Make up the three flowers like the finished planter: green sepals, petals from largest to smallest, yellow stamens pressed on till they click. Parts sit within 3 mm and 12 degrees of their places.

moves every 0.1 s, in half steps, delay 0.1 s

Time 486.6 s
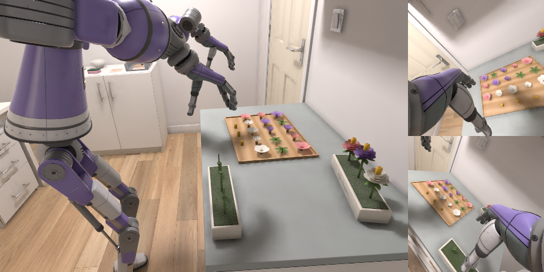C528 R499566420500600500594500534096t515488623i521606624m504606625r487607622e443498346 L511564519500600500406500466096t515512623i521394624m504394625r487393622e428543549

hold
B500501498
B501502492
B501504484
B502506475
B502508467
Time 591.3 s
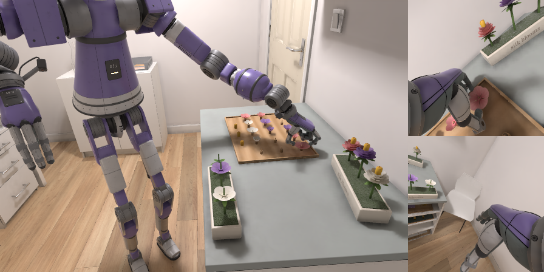C528 R405566373500600500562500421096t515488623i521606624m504606625r487607622e317499403 L585629465500600500401500517029t516484607i516423608m507457574r490460566e506558515

Lt500499500i500502499
Lt500498500i500503499m500500498r500500498
L500500500m500500497r500500497
L500490500t500496499i500503499m500500497r500500497
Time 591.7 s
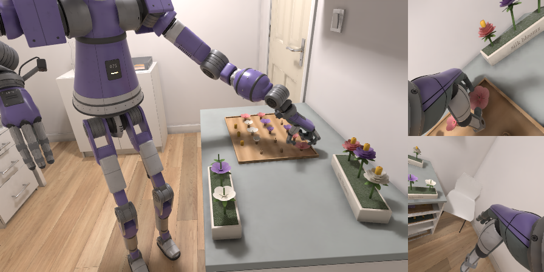C528 R405566373500600500562500421096t515488623i521606624m504606625r487607622e317499403 L585629465500600500401500517026t516482607i516426608m507457573r490460565e506558516

L498476500m500500497r500500497
L485462492500506500500t501497499m500500497r500500497
L468456481500512500500i501503499m500500497
L442456467500522500500r500499498
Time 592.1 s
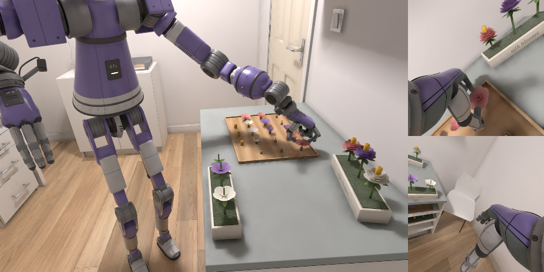C528 R405566373500600500562500421096t515488623i521606624m504606625r487607622e317499403 L584625465500600500402500519025t516481607i516426607m507457569r490460561e506558519

L422462456500530500500m500499498
L412470451500534502500e494502538
L407474448500536502500
L407476448500536502500
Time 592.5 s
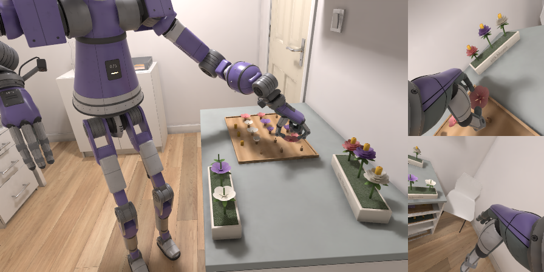C528 R405566373500600500562500421096t515488623i521606624m504606625r487607622e317499403 L569616456500600500407501537025t517481606i517426607m507456566r490459559e504559528

L407478448500536502500
L411478448500536500500
L407478446500536500500
L409476446500536502500
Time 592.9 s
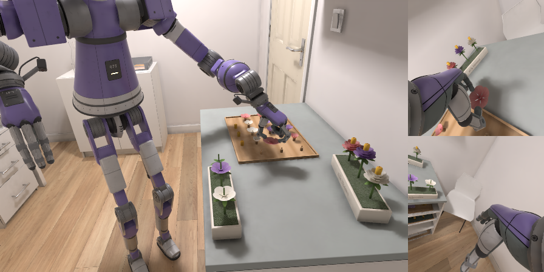C528 R405566373500600500562500421096t515488623i521606624m504606625r487607622e317499403 L549611445500600500420500560025t517481606i517426607m507456566r490459559e502560531

L407476446500536502500
L407476448500536500500
L407478448500536500500
L411478448500536502500e502502470
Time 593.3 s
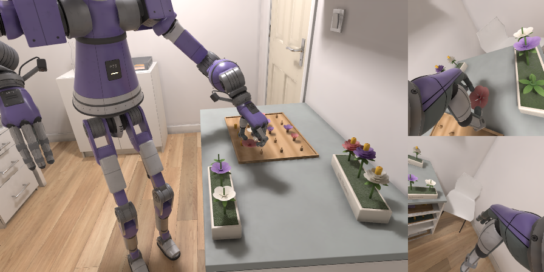C528 R405566373500600500562500421096t515488623i521606624m504606625r487607622e317499403 L532607436500600500436500577025t517481606i517426607m507456566r490459559e501562528

L413480449500534502500e501502466
L427488459500528500500
L440496467500522500500
L466504481500512502500
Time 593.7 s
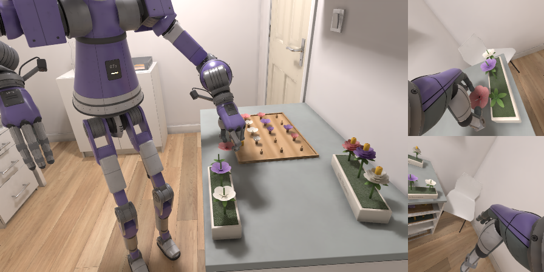C528 R405566373500600500562500421096t515488623i521606624m504606625r487607622e317499403 L511602424500600500460500592025t517481606i517426607m507456566r490459559e501563521

L483508489500506502500
hold
L500502500
hold
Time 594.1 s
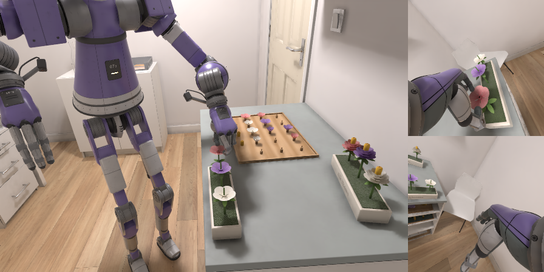C528 R405566373500600500562500421096t515488623i521606624m504606625r487607622e317499403 L506603421500600500466500594025t517481606i517426607m507456566r490459559e500564519

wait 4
L500502500
L500504500
L500508500
L500510500
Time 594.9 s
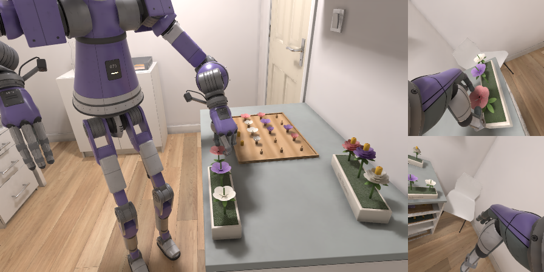C528 R405566373500600500562500421096t515488623i521606624m504606625r487607622e317499403 L506604421500600500465500594025t517481606i517426607m507456566r490459559e500564519

L500512500
L500512500
L500512502
L500512500
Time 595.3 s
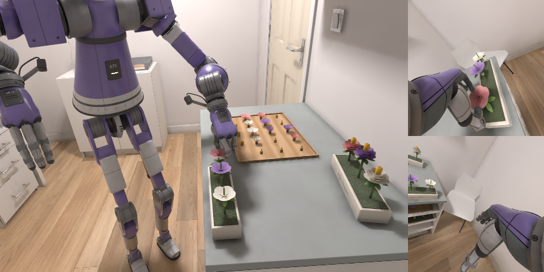C528 R405566373500600500562500421096t515488623i521606624m504606625r487607622e317499403 L506606421500600500465500594025t517481606i517426607m507456566r490459559e499564519

L500512500
L500512500
L500512500
L500512500
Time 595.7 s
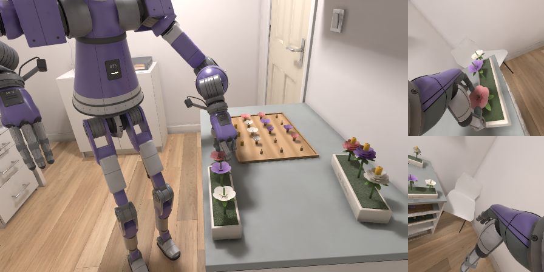C528 R405566373500600500562500421096t515488623i521606624m504606625r487607622e317499403 L506609421500600500465500594025t517481606i517426607m507456566r490459559e498565519

L500512500
L500510500
L500508500
hold
